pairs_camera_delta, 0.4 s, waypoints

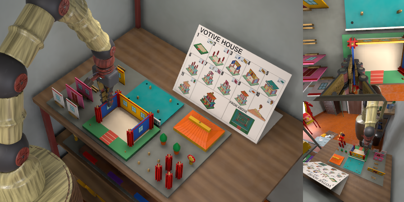R -167 2 1827, 0 67 75, 74 50 -44, 3. Base. Camera 1461, 0 -66 -75

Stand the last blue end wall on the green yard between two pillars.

position x=+0 y=+0 z=+1 grip=+11 | base forward=+0 left=+0 turn_left=+0.0
